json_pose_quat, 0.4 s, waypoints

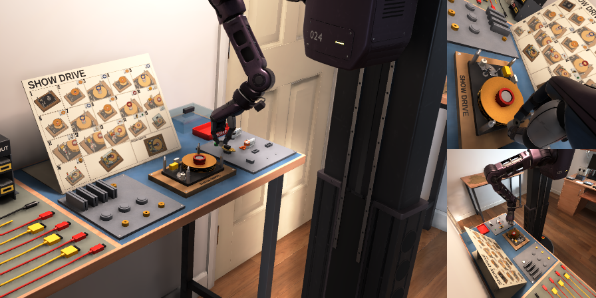R 60 -384 97, 0 -1 -100, 80 -60 1, 2, tips 13 29 104, 13 49 105, 5 38 53, -8 36 47, -18 35 43. Base. Camera 1024 763 754, -59 -69 -41, -78 63 6
{"arm": {"position": [0.060, -0.384, 0.097], "rotation": [0.003, 0.896, 0.445, 0.000], "gripper": 0.002, "thumb": [0.013, 0.029, 0.104], "index": [0.013, 0.049, 0.105], "middle": [0.005, 0.038, 0.053], "ring": [-0.008, 0.036, 0.047], "little": [-0.018, 0.035, 0.043]}, "base": [0.000, 0.000, 0.000]}

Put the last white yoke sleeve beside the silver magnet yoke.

{"arm": {"position": [0.158, -0.396, 0.095], "rotation": [0.003, 0.888, 0.461, 0.003], "gripper": 0.000, "thumb": [0.013, 0.036, 0.101], "index": [0.014, 0.042, 0.102], "ring": [-0.008, 0.035, 0.048]}}
